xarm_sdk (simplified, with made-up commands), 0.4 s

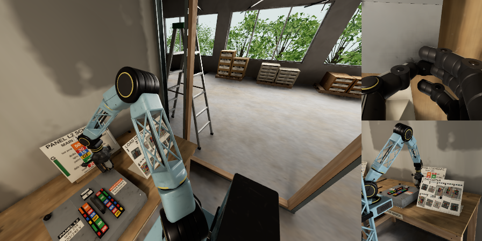R 667 -27 114, -1 0 -100, 100 -1 -1, 18, tips 0 -18 175, 30 4 173, 0 24 179, -30 4 173. Base. Camera -13 128 836, 44 -70 -56, -84 -53 0
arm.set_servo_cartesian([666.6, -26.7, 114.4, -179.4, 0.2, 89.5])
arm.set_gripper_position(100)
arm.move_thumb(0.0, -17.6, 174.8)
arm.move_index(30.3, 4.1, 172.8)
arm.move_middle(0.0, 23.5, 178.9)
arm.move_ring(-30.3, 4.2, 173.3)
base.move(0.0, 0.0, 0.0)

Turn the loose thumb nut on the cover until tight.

arm.set_servo_cartesian([670.4, -24.2, 115.3, -179.7, 0.5, 42.5])
arm.set_gripper_position(16)
arm.move_thumb(0.0, 4.9, 164.3)
arm.move_index(30.3, 3.7, 173.2)
arm.move_middle(0.0, 3.6, 172.1)
arm.move_ring(-30.3, 4.1, 173.4)
base.move(0.2, 0.0, 0.0)
